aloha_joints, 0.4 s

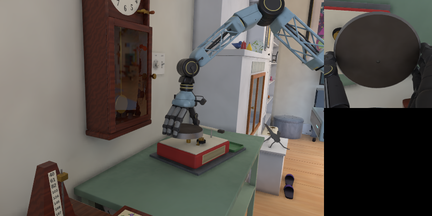R joints -1 42 31 96 155 -48 150, 708 290 914, 1 4 -100, 30 95 4, 152, tips 0 -102 170, 30 94 175, 0 100 172, -30 94 175. Torso joints 471. Camera 333 1314 1220, 42 -89 -19, -90 -43 2
[-0.024, 0.729, 0.547, 1.677, 2.700, -0.832, 2.627, 1.00, 0.000, -0.102, 0.170, 0.030, 0.094, 0.175, 0.000, 0.100, 0.172, -0.030, 0.094, 0.175, 0.471]

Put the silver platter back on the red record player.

[0.123, 0.715, 0.599, 1.746, 2.656, -0.809, 2.573, 1.00, 0.000, -0.077, 0.180, 0.030, 0.079, 0.181, 0.000, 0.086, 0.177, -0.030, 0.082, 0.181, 0.472]
